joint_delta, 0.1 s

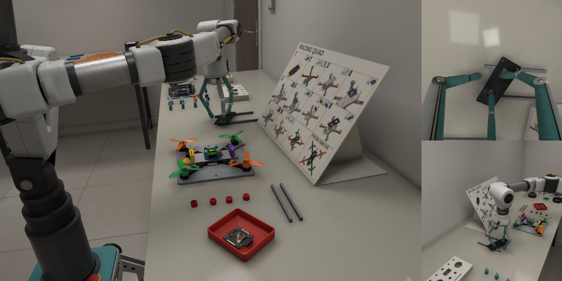R joints 103 -9 -88 56 -92 93 -92, 593 217 21, 6 -2 -100, 91 -40 6, 54, tips 0 -33 199, 29 17 199, -29 16 200. Torso joints 212. Base. Camera 468 -860 428, 7 90 -42, 99 -11 -8

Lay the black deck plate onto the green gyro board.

R500500500500500500500494t500504501i496498500m505498500 B500500500
